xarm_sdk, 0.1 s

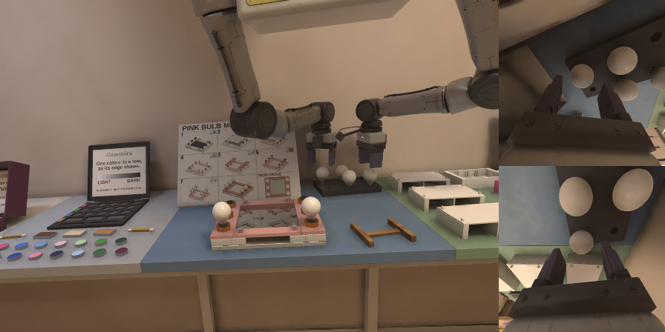R 386 -153 102, 0 0 -100, 94 34 0, 60. L 417 5 101, 0 -1 -100, -34 -94 1, 60. Base. Camera -656 9 361, 94 23 -24, 22 -97 -8
right.set_servo_cartesian([386.1, -152.9, 101.6, -179.9, 0.0, 110.0])
right.set_gripper_position(540)
left.set_servo_cartesian([417.4, 4.6, 100.9, 179.7, 0.0, -20.0])
left.set_gripper_position(540)
base.move(0.0, 0.0, 0.0)

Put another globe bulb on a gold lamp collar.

right.set_servo_cartesian([385.8, -152.5, 81.1, -179.9, 0.0, 110.0])
left.set_servo_cartesian([417.6, 4.2, 81.4, 180.1, -0.2, -20.0])
base.move(0.0, 0.1, 0.0)
